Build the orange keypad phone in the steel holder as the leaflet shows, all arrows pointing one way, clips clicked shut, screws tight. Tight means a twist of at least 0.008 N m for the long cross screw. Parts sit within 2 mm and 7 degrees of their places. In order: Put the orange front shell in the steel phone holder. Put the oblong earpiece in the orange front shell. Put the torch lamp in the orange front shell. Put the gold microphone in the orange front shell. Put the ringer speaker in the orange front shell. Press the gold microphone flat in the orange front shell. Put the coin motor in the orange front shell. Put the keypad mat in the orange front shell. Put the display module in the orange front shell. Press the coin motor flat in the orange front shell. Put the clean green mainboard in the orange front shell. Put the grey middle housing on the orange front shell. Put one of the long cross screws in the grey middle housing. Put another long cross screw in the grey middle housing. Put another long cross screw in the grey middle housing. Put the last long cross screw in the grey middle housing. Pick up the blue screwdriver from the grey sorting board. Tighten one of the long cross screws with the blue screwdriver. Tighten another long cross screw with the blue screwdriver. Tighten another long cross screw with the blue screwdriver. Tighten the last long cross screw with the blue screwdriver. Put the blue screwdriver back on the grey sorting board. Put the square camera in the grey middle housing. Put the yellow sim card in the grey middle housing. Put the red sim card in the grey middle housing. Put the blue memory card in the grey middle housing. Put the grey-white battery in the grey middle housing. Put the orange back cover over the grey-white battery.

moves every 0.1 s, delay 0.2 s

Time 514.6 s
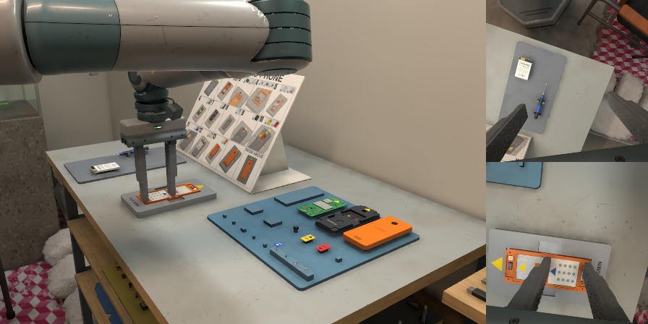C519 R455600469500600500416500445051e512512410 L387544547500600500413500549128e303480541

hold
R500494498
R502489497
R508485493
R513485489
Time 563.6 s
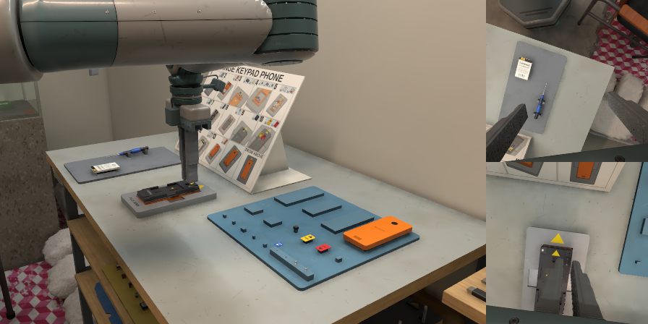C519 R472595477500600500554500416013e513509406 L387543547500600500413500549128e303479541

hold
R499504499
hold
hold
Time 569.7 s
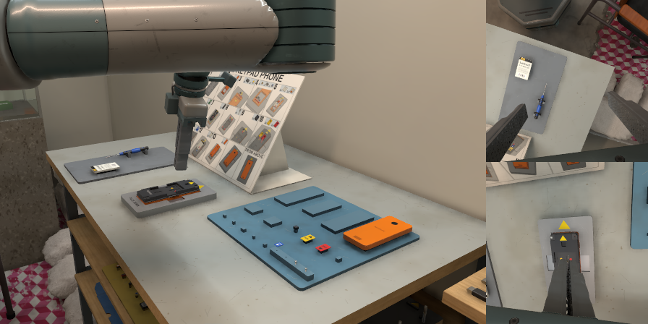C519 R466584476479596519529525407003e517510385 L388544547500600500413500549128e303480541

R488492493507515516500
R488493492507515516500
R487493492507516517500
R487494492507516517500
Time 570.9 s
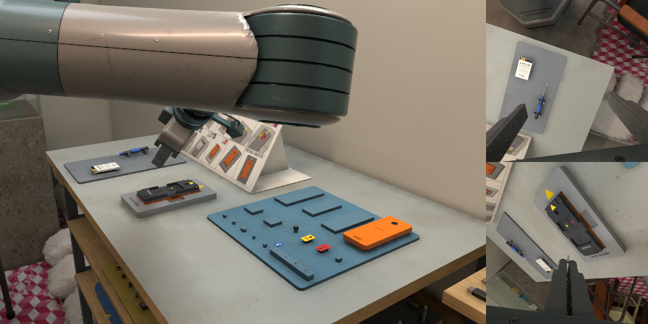C519 R456580469453569555465543417003e513516352 L388543547500600500413500549128e303480541

hold
hold
R497498499502504503500
R497498498504509506500
R496498497505512509500
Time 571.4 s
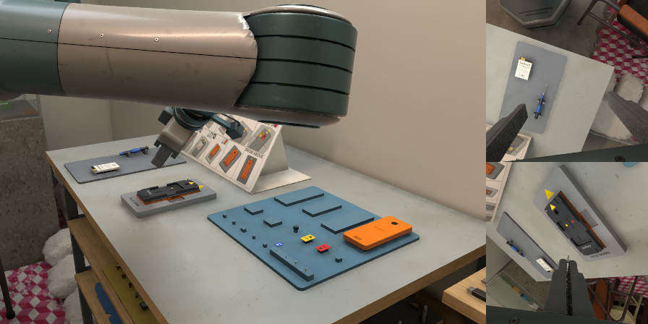C519 R456580469453569555465543417003e513516352 L388544547500600500413500549128e303480541

R496498497506513510500
R495498498505512511500
R495499498505511511500
R495500498505511511500
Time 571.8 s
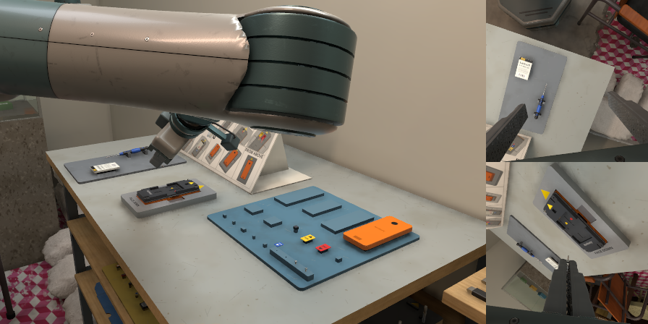C519 R455579468454562564452543424003e511517347 L388543547500600500413500549128e303480541

R495500497505511511500
R495500497505510512500
R495501497504510512500
R496501497504509512500
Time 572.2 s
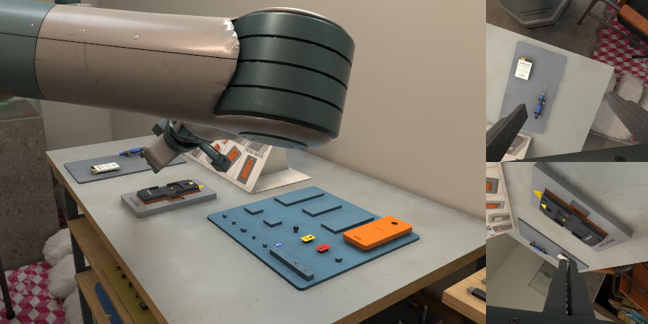C519 R454579468456550575434539435003e509518341 L388544547500600500413500549128e303480541

R496502497504509513500
R495502496505508513500
R495503497505507513500
R495503497505507513500
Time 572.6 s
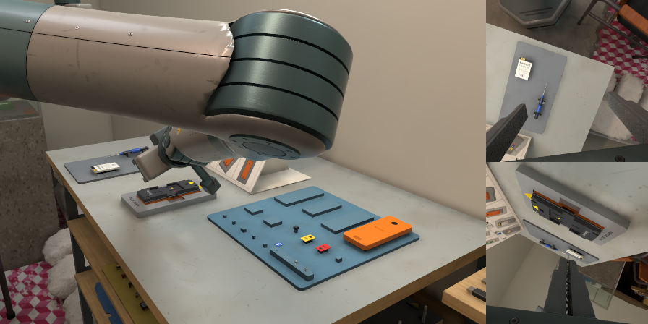C519 R453580467458540582422530445003e508519339 L388543547500600500413500549128e303480541

R494504497504506513500
R495504497504506513500
R495504496504505513500
R495505496505504513500
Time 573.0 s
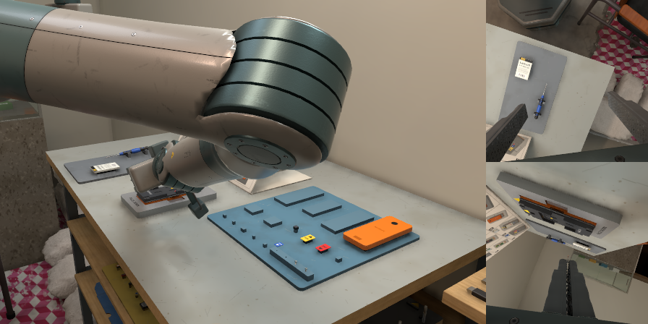C519 R452582466460529587414520453003e508521339 L388543547500600500413500549128e303480541

R495505495505504513500
R495506496505503514500
R495506496504503513500
R496509497503501509500
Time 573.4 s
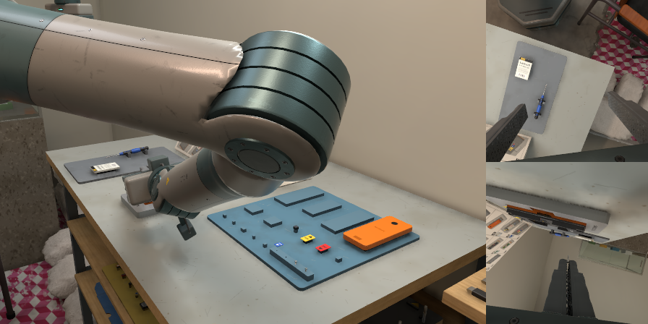C519 R451584464461517590409508459003e509524342 L388543547500600500413500549128e303480541

R497513498
R499514499
R499513500
R499508500
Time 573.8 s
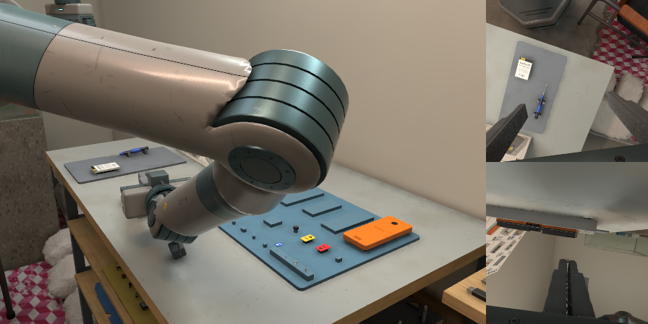C519 R450588463461510591408500460003e510528345 L388544547500600500413500549128e303480541

hold
hold
hold
R498501500
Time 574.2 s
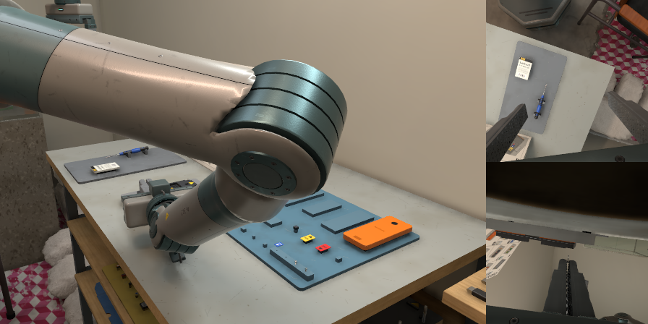C519 R450591464461510591408500460003e510529346 L388544547500600500413500549128e303480541

R498503500
R498505500
R498504499
R498503499
R499502499
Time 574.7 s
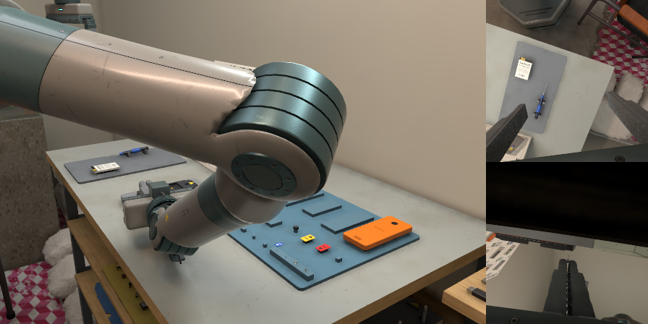C519 R450592464461510591408500460003e510530347 L388544547500600500413500549128e303480541

R499501500
hold
hold
hold
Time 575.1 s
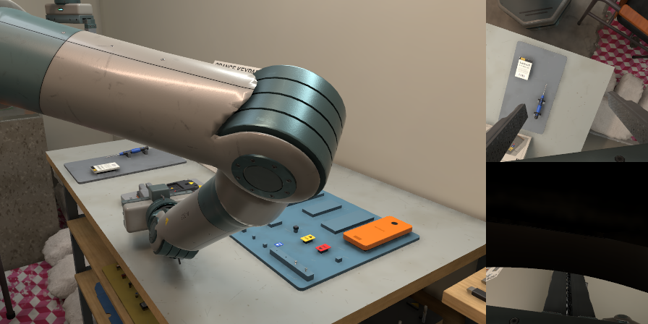C519 R450593464461510591408500460003e510530347 L388543547500600500413500549128e303480541

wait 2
R499500499
R499501499
R499502499
hold
R499500500
R499500500
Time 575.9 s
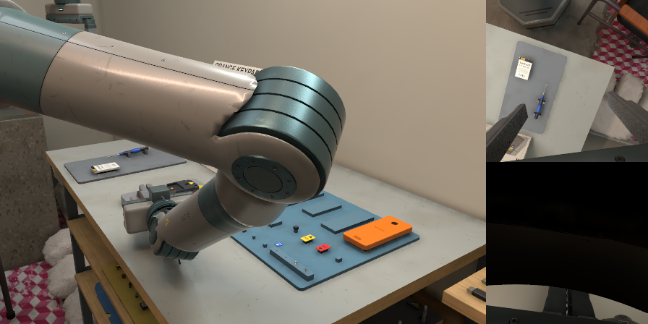C519 R450594463461510591408500460003e510531348 L388543547500600500413500549128e303480541

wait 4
R499500500
R499501500
hold
R498501499
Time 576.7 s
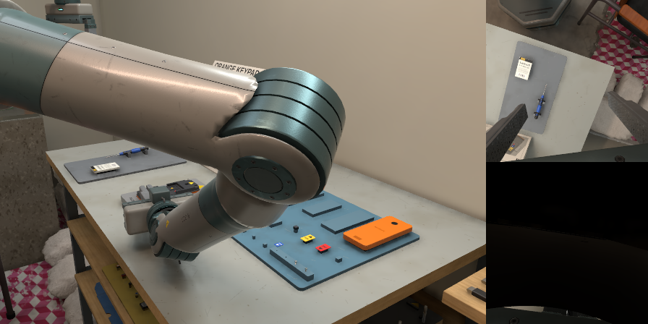C519 R450594464461510591408500460003e510531348 L388543547500600500413500549128e303480541

hold
hold
hold
R499499500500500500510
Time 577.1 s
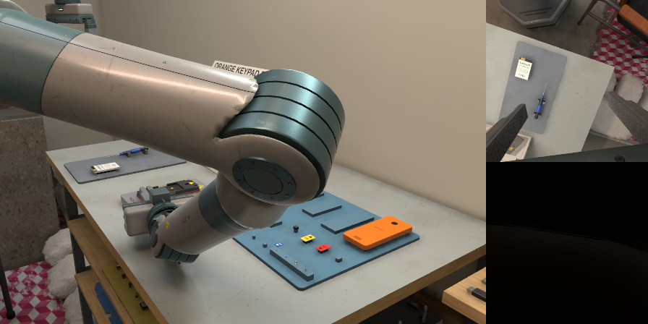C519 R450595464461510591408500460003e510531348 L388544547500600500413500549128e303480541

hold
hold
hold
R499498499
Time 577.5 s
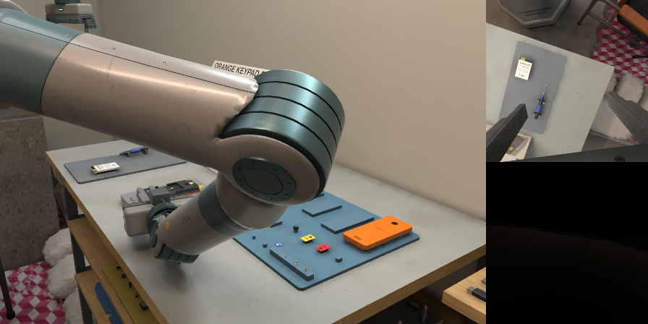C519 R450595464461510591408500461013e510532348 L388544547500600500413500549128e303480541

R499492499
R499486498
R500481496
R501481494
R501486494
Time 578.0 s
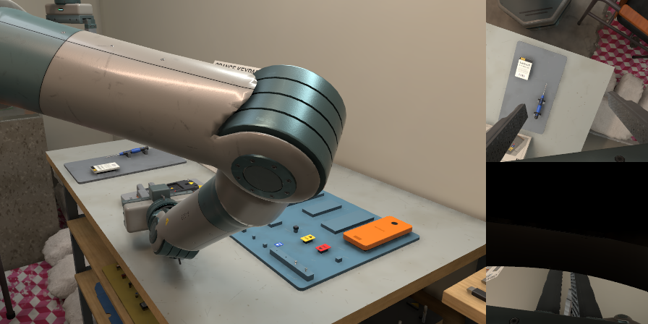C519 R450591463461510591408500461013e510529346 L388544547500600500413500549128e303480541

hold
R499497499
hold
hold
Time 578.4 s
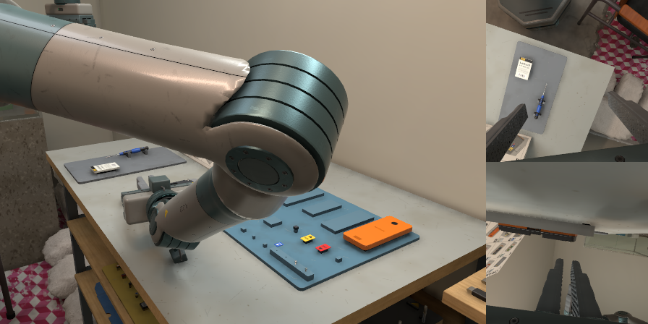C519 R451588462461510591408500460013e509527343 L388544547500600500413500549128e303480541

R500496499499499495500
R502494498497498490500
R504492498496497486500
R504493498495497485500
R504493498495497485500
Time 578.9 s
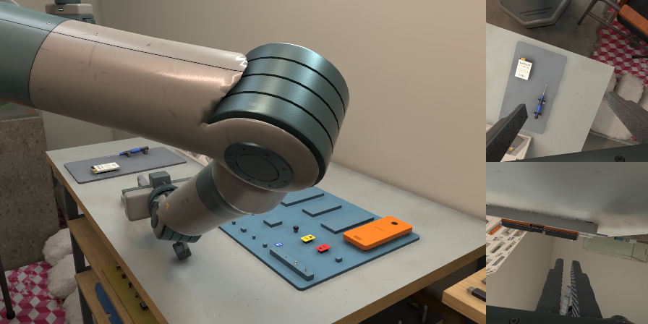C519 R451587461460516590409507459013e508524340 L388544547500600500413500549128e303480541

R504493498495497485500
R504493498495496485500
R504494498494495485500
R505495498494495486500
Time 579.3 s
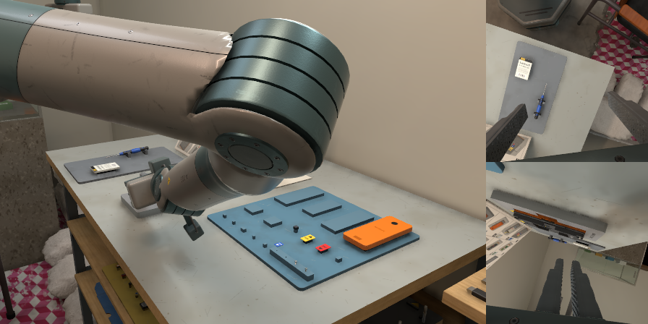C519 R453584461461529587413521454013e507520335 L388544547500600500413500549128e303480541

R505495498494495486500
R504495498494495486500
R504495498494494485500
R504496497494493485500
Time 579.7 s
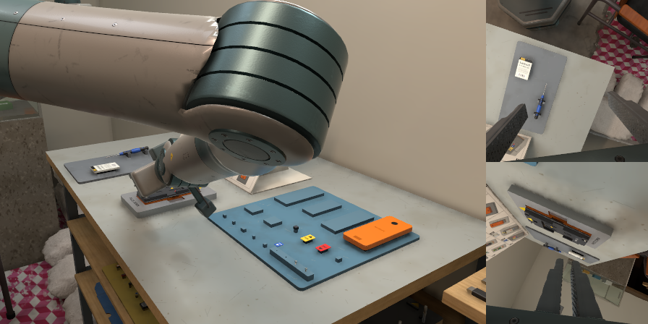C519 R456583460462542582421532447013e506517332 L388544547500600500413500549128e303480541

R505497497493492485500
R504497497492492485500
R504498497492491484500
R505498497492491484500
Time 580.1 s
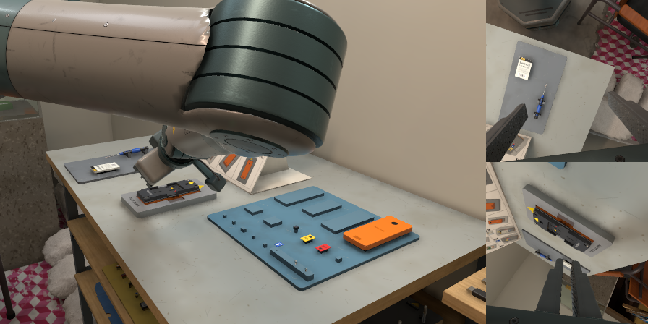C519 R458582459463555575433540438013e506516332 L388543547500600500413500549128e303480541

R505498497491490484500
R505498496491490485500
R505499496490489485500
R505499496490489485500
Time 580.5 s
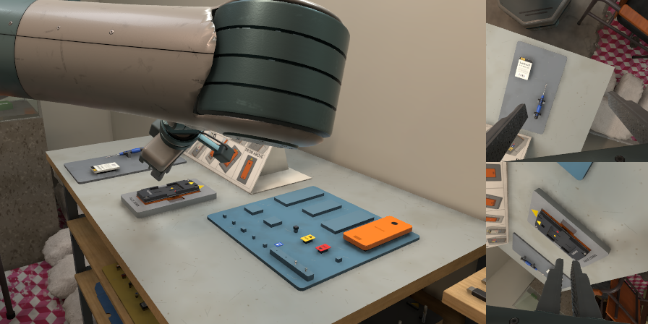C519 R460582458467569565449545426013e507515336 L388544547500600500413500549128e303480541

R505500496489488485500
R506500496489488485500
R506500495488487485500
R506500495487486485500
